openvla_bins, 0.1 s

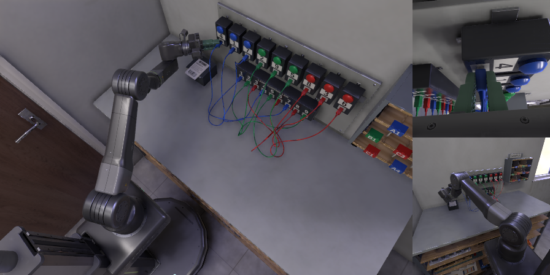R 48 -417 1185, 99 -10 -9, -12 -42 -90, 13. Base. Camera 1145, -12 -43 -90

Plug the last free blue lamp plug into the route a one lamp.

129 127 128 128 128 128 0 128 128 128
